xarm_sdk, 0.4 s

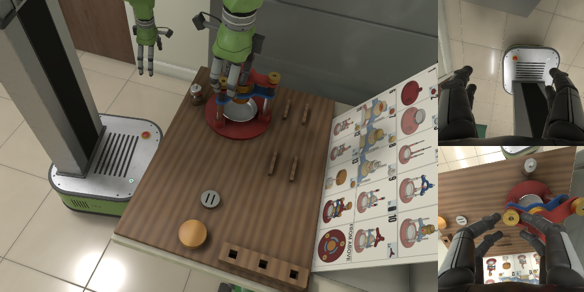R 526 -270 1032, 0 0 -100, 31 95 0, 32, tips 19 -24 147, 18 24 147, -18 23 146, -18 -23 147. L 209 161 696, 0 0 -100, 0 -100 0, 126, tips 18 74 147, 18 -74 147, -18 -74 147, -18 74 147. Base. Camera 536 -793 1526, -2 58 -81, 99 12 6
right.set_servo_cartesian([526.4, -270.2, 1031.6, -179.8, -0.1, 161.7])
right.set_gripper_position(217)
right.move_thumb(18.8, -24.1, 147.0)
right.move_index(18.4, 24.1, 146.8)
right.move_middle(-18.4, 23.0, 146.5)
right.move_ring(-18.4, -23.4, 146.6)
left.set_servo_cartesian([208.8, 160.7, 695.8, 180.0, 0.1, 0.0])
left.set_gripper_position(850)
left.move_thumb(18.4, 74.0, 146.6)
left.move_index(18.4, -74.1, 146.5)
left.move_middle(-18.4, -74.0, 146.6)
left.move_ring(-18.4, 74.1, 146.5)
base.move(0.0, 0.0, 0.0)

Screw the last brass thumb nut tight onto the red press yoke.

right.set_servo_cartesian([522.5, -253.7, 1032.2, -180.0, -0.3, 218.8])
right.set_gripper_position(218)
right.move_thumb(18.8, -24.5, 146.7)
right.move_index(18.4, 23.9, 146.9)
right.move_middle(-18.4, 23.8, 146.4)
right.move_ring(-18.4, -23.6, 146.7)
left.set_servo_cartesian([208.6, 160.7, 695.9, 180.0, 0.1, 0.0])
